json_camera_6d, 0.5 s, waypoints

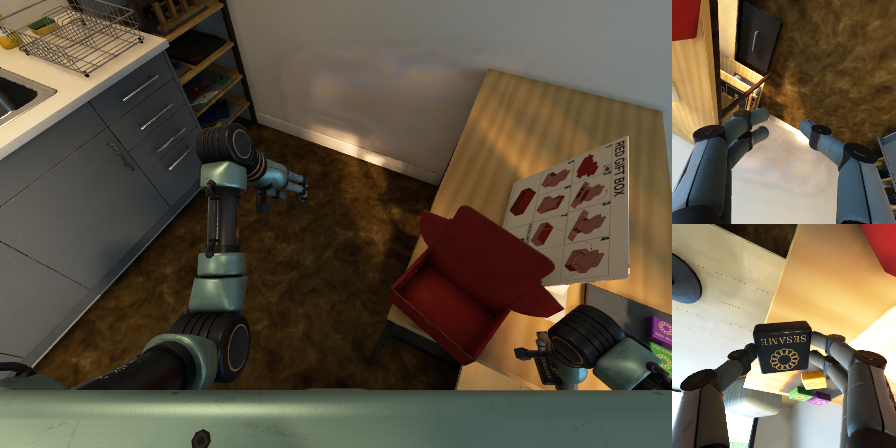R 455 300 641, 34 56 75, 4 -81 58, 53, tips 0 -36 146, 12 34 147, -12 34 147. L -106 -71 730, 35 25 90, -94 8 34, 33, tips 0 26 145, 12 -24 147, -12 -25 147. Base. Head 0 57. Camera 1606, 0 -54 -84
{"right": {"position": [0.455, 0.300, 0.641], "rotation": [-0.939, 0.170, 0.300, 0.040, -0.811, 0.584], "gripper": 0.053, "thumb": [0.000, -0.036, 0.146], "index": [0.012, 0.034, 0.147], "middle": [-0.012, 0.034, 0.147]}, "left": {"position": [-0.106, -0.071, 0.730], "rotation": [-0.011, 0.964, -0.265, -0.938, 0.081, 0.336], "gripper": 0.033, "thumb": [0.000, 0.026, 0.145], "index": [0.012, -0.024, 0.147], "middle": [-0.012, -0.025, 0.147]}, "base": [0.000, 0.000, 0.000], "head": [0.000, 0.999]}

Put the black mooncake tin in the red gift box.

{"right": {"position": [0.346, 0.234, 0.650], "rotation": [-0.948, 0.318, 0.028, -0.267, -0.836, 0.480], "gripper": 0.039, "thumb": [0.000, -0.024, 0.143], "index": [0.012, 0.025, 0.145], "middle": [-0.012, 0.025, 0.145]}, "left": {"position": [-0.106, -0.071, 0.730], "rotation": [-0.011, 0.964, -0.265, -0.938, 0.082, 0.337], "gripper": 0.034, "thumb": [0.000, 0.026, 0.145], "index": [0.012, -0.025, 0.147], "middle": [-0.012, -0.024, 0.147]}, "base": [0.000, 0.000, 0.000], "head": [-0.001, 0.999]}
